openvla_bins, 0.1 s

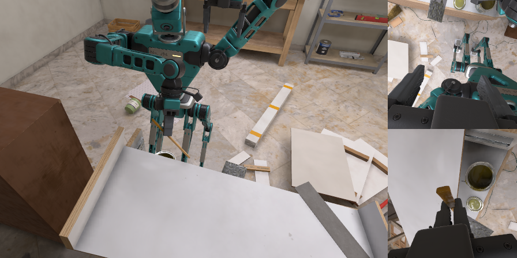R -89 8 785, -13 92 36, -20 -38 90, 10. L 90 -312 729, -3 71 70, -96 -20 17, 94. Camera 846, 3 -71 -70

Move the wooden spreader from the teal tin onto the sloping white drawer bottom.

129 132 127 129 142 127 0 128 128 128 128 128 128 255
